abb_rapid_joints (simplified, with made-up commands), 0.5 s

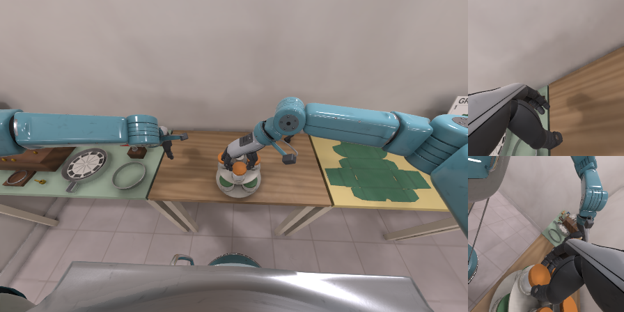R joints 83 31 -89 107 88 -51 -19, 409 -5 951, 1 1 -100, 0 100 1, 39, tips 16 19 124, 22 74 125, 4 72 125. L joints 95 51 -111 116 40 -76 104, 498 260 913, 0 0 -100, -91 -42 0, 50, tips 15 -15 124, 21 -79 125, 4 -79 125. Torso joints 325. Base. Head 2 53. Camera 136 3 1372, 60 2 -80, 4 -100 0
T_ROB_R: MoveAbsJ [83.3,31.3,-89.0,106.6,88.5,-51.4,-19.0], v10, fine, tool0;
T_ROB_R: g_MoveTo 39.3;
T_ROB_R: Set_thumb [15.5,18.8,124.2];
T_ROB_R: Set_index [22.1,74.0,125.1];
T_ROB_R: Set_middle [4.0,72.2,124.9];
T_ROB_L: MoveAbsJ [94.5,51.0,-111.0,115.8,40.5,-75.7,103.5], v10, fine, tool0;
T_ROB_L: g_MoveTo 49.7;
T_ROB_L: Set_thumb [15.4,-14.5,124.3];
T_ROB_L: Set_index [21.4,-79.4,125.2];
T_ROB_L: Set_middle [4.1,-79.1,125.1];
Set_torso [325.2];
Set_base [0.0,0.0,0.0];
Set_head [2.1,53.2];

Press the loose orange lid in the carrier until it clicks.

T_ROB_R: MoveAbsJ [81.8,30.8,-89.3,104.9,88.9,-51.0,-20.5], v30, fine, tool0;
T_ROB_R: g_MoveTo 24.2;
T_ROB_R: Set_thumb [18.5,49.6,115.0];
T_ROB_R: Set_index [20.3,51.7,119.1];
T_ROB_R: Set_middle [5.0,62.0,121.8];
T_ROB_L: g_MoveTo 49.8;
T_ROB_L: Set_thumb [15.3,-14.5,124.2];
T_ROB_L: Set_index [21.4,-79.9,125.2];
T_ROB_L: Set_middle [3.7,-79.1,125.8];
